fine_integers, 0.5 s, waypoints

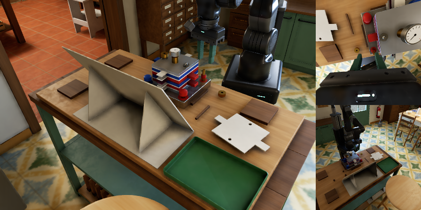R 385 -162 179, 0 0 -100, -42 -91 0, 39. Base. Camera 1228 34 645, -71 -34 -62, -39 92 -6
38480,-16178,17872,30682,-6716,63,3896,0,0,0

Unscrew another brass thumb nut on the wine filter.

38154,-24986,23254,23135,-21214,-19,3896,-11,-10,-1
